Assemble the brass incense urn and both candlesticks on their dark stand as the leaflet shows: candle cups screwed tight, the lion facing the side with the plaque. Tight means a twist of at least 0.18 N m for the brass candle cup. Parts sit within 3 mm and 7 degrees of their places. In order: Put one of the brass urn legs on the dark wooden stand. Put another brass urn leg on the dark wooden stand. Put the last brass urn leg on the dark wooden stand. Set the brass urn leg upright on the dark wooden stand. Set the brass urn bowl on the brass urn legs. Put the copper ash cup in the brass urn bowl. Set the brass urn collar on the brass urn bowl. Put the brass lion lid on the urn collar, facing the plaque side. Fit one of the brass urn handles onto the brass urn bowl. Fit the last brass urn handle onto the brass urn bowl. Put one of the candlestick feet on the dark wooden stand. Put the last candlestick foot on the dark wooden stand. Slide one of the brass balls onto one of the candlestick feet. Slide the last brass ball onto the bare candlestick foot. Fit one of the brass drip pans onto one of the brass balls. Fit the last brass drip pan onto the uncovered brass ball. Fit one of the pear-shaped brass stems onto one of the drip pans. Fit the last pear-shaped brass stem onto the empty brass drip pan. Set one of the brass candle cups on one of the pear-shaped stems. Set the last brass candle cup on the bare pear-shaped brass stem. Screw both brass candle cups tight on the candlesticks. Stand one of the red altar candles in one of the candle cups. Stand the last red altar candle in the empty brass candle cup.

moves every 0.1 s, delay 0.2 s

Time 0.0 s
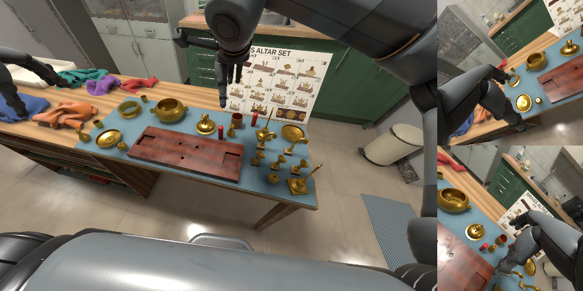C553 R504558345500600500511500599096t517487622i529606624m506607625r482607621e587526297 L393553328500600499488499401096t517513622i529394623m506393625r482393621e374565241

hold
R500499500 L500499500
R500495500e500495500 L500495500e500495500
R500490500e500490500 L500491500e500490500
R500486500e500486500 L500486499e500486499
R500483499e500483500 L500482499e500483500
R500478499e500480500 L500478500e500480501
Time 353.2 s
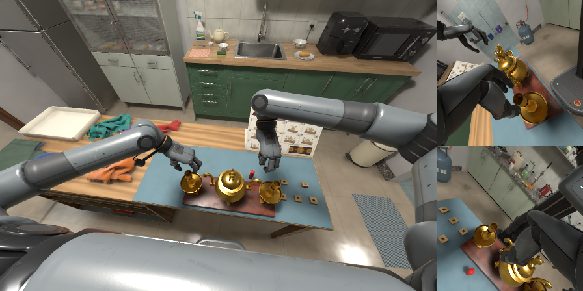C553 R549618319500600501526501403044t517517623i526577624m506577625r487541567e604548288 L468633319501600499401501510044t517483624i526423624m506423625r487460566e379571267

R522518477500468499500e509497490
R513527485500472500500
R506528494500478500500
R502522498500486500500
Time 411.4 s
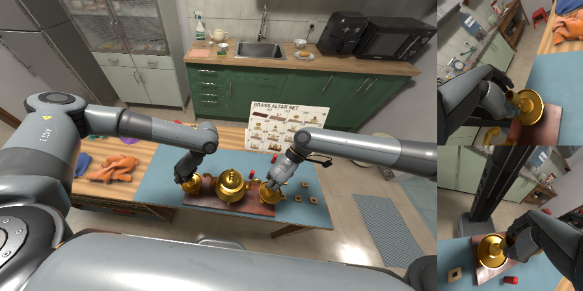C553 R558641308501600500420501440021t514527623i525566624m506564624r486543556e621549265 L467642318500600498576502565044t517484624i526423625m506423625r487460566e413555312

R500500500500499500500
Rt509526492i499487496
R499500500
hold
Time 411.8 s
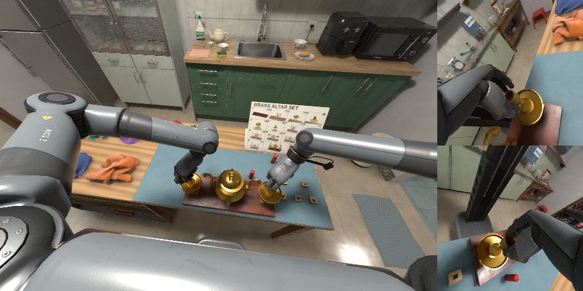C553 R558641308500600500419500442021t516527623i525566624m506563624r486543556e621548265 L467642318500600498576502565044t517484624i526423625m506423625r487460566e413555312

hold
R499500499500505500500
R499500499500509500500
R499500499500507500500
hold
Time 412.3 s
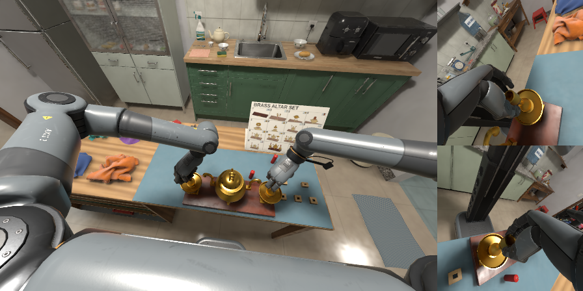C553 R558641308500600500415500447021t516527623i525566624m506563624r486543556e622548263 L467642318500600498576502565044t517484624i526423625m506423625r487460566e413555312

hold
hold
hold
R500500499500507500500
R500500499500512500500
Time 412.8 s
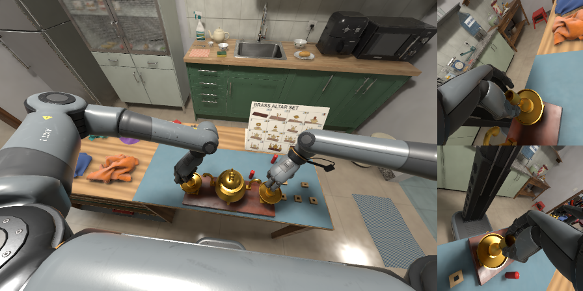C553 R558641308500600500414500449021t516527623i525566624m506563624r486543556e622548263 L467642318500600498576502565044t517484624i526423625m506423625r487460566e413555312

R499500499500514500500
R499500499500513500500
R499500499500508500500
hold
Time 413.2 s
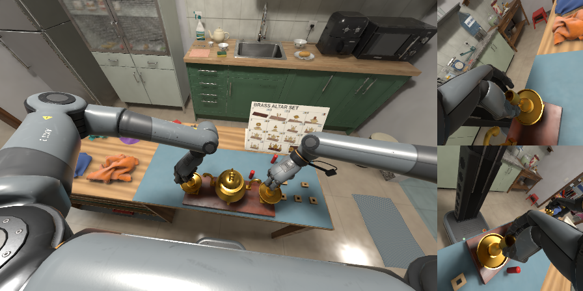C553 R558641308501600500406501465021t515527623i525566624m506563624r486543556e623547260 L467642318500600498576502565044t517484624i526423625m506423625r487460566e413555312

Rt509527491m500491496
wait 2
R500500499500502500500t505514496i499493498m500496498
Rt499500500i500499500m500500501
Rt500499500i500501500m500501500
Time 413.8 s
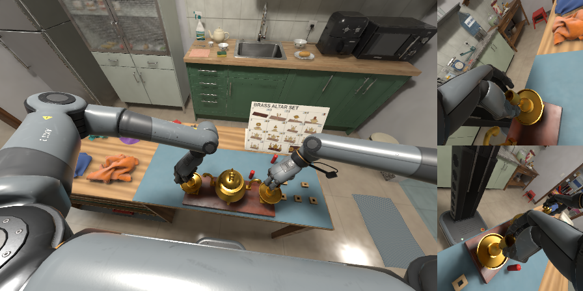C553 R558641308501600500406501467022t515527623i525566624m506563624r486543556e624546259 L467642318500600498576502565044t517484624i526423625m506423625r487460566e413555312

Rt501499500i500502500m500501500
R500500499500500500500t501499500i500502500m500502500
Rt501498500i500503500m500503500
Rt502493500i501508500m500510500r500499504
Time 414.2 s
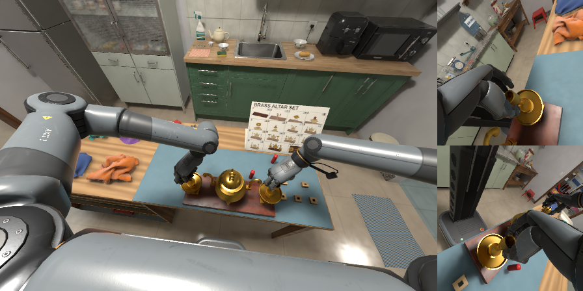C553 R558641308501600500405501468027t514523624i525569624m506565624r486543556e624546259 L467642318500600498576502565044t517484624i526423625m506423625r487460566e413555312

Rt502491499i501508500m500511500r500498506
Rt501494500r500498507
Rt501498500r500499505
R500499501t500501500r500500504 L500499500
